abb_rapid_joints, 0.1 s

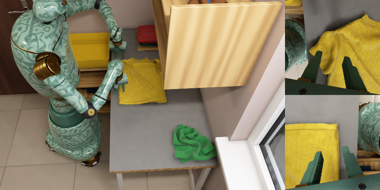R joints 35 20 -42 114 142 164 62, 399 -131 892, 4 -2 -100, -99 -11 -4, 37. L joints 81 41 -95 114 99 -98 0, 415 165 903, 6 2 -100, 96 -26 5, 39. Torso joints 355. Base. Camera 430 -1213 2193, 6 62 -78, 99 -10 0
T_ROB_R: MoveAbsJ [35.0,20.1,-41.9,114.0,141.5,164.0,62.2], vmax, fine, tool0;
T_ROB_R: g_MoveTo 36.7;
T_ROB_L: MoveAbsJ [80.5,41.4,-95.0,114.4,99.1,-98.0,0.5], vmax, fine, tool0;
T_ROB_L: g_MoveTo 39.3;
Set_torso [354.8];
Set_base [0.0,0.0,0.0];

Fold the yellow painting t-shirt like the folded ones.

T_ROB_R: MoveAbsJ [31.3,20.2,-37.2,112.9,140.8,163.0,63.5], vmax, fine, tool0;
T_ROB_L: MoveAbsJ [78.8,40.6,-96.5,116.1,97.6,-96.8,10.0], vmax, fine, tool0;
Set_base [0.0,0.1,0.0];
